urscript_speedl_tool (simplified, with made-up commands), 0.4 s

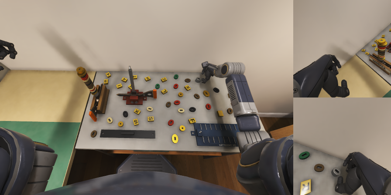R 342 607 492, -17 98 4, 22 0 98, 21, tips 17 21 106, 17 72 108, 6 44 74, -10 40 66, -22 39 60. L -491 330 327, 8 100 -1, -19 0 -98, 26, tips 16 -19 106, 17 -75 108, 6 -43 75, -10 -40 66, -22 -39 60. Base. Head 1 60. Camera 1414, 0 87 50, 100 0 0

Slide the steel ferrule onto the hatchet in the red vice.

right: speedl(in_tool([0.012, 0.004, 0.067, 0.01, 0.02, 0.00]), a=5)
right: rq_move(198)
right: set_thumb([0.000, 0.000, 0.000])
right: set_index([0.000, 0.000, 0.000])
right: set_middle([0.000, 0.000, 0.000])
right: set_ring([0.000, 0.000, 0.000])
right: set_little([0.000, 0.000, 0.000])
left: speedl(in_tool([0.000, 0.000, 0.000, 0.00, 0.00, 0.00]), a=5)
left: rq_move(187)
left: set_thumb([0.000, 0.000, 0.000])
left: set_index([0.000, 0.000, 0.000])
left: set_middle([0.000, 0.000, 0.000])
left: set_ring([0.000, 0.000, 0.000])
left: set_little([0.000, 0.000, 0.000])
set_base([0.000, 0.000, 0.000])
set_head([0.00, 0.00])
